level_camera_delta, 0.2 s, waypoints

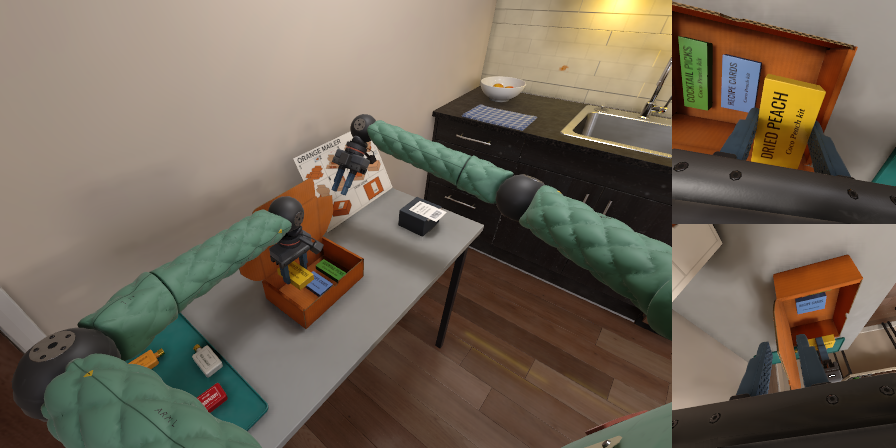R -11 588 951, -40 79 -46, 75 -1 -66, 29. L -143 696 685, 0 100 1, -68 0 -73, 53. Base. Camera 816, -2 61 79, 100 4 0

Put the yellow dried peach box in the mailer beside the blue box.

R500500500 L501532500500500500490 B500500500
